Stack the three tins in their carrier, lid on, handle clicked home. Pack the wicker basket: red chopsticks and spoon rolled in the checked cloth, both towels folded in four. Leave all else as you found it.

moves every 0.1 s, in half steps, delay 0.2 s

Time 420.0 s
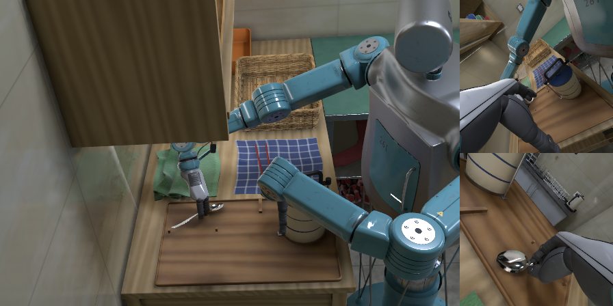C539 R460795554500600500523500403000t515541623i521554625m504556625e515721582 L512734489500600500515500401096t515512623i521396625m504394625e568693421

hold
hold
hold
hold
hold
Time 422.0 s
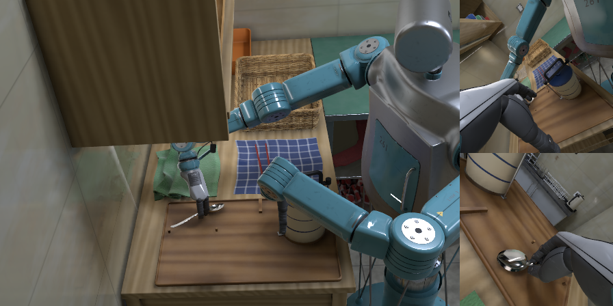C539 R460795554500600500523500403000t515542623i521553625m504556625e515721582 L512734489500600500515500401096t515512623i521396625m504394625e568693421

hold
Ri500499500
hold
Rt500499500i500501500m500501500e504508507
R502500501t500494500i500506500m500505500e510526522
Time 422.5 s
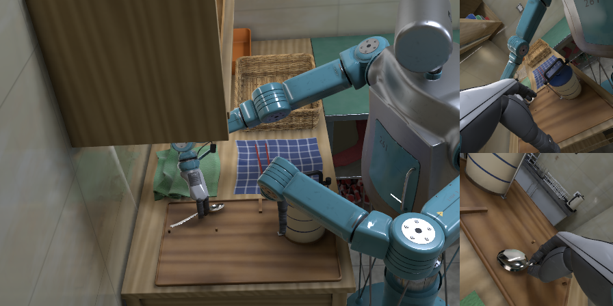C539 R460795554500600500523500403000t515541624i521553625m504555625e515721582 L512734489500600500515500401096t515512623i521396625m504394625e568693421

Rt500488500i500512500m500510500e514530527
R502500501t500487500i500513500m500511500e511518516
Rm500508500e504506505
hold
hold
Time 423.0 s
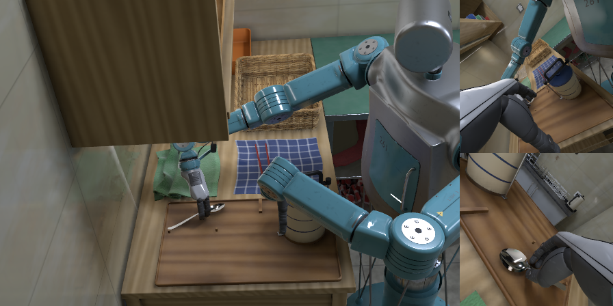C539 R460795555500600500523500403021t515529624i521565625m504565625e517726586 L512734489500600500515500401096t515512623i521396625m504394625e568693421

R500500500
R500496500t500495500i500505500m500505500
R502484501t500489500i500510500m500510500
R505474503t500484501i500515500m500515500
R505472505
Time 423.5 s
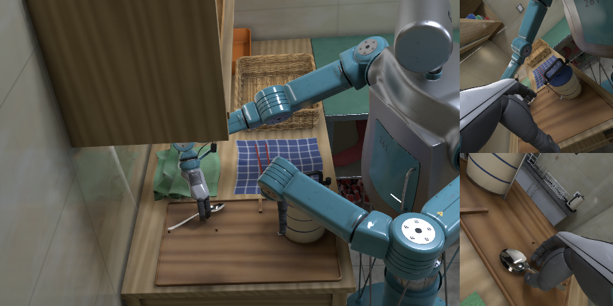C539 R460795555500600500523500403031t515524624i521570625m504570625e518727588 L512734489500600500515500401096t515512623i521396625m504394625e568693421

R507476504501498502500t500493500
R512488507499492504500
R519496509496484507500
R519498509496482507500
R517498510496482507500
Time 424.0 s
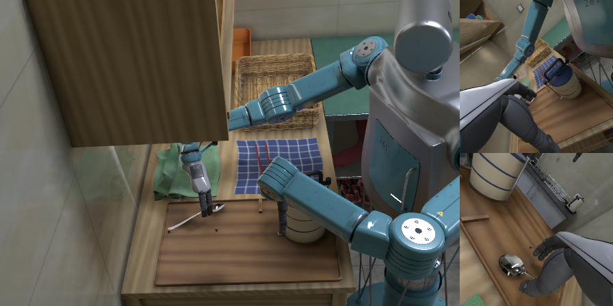C539 R463789556497600500527500404058t515510624i522583625m504584625e521733596 L512734488500600500515500401096t515512623i521396625m504394625e568693421

R517498510496482507500
R517498510496482509500
R517498510496484509500
R515498508498486507500
R507498504
